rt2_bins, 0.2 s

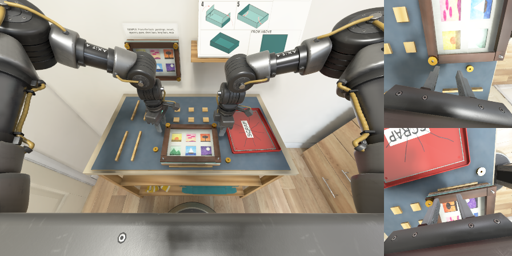R 486 -135 111, 0 0 -100, -100 -3 0, 40. L 506 147 112, 1 0 -100, -96 29 -1, 40. Base. Head 0 53. Camera 125 0 595, 61 0 -79, 0 -100 0

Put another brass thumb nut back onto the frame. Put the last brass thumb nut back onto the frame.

0 105 121 128 128 128 211 161 112 135 129 128 129 159 162 128 128 128 128 128
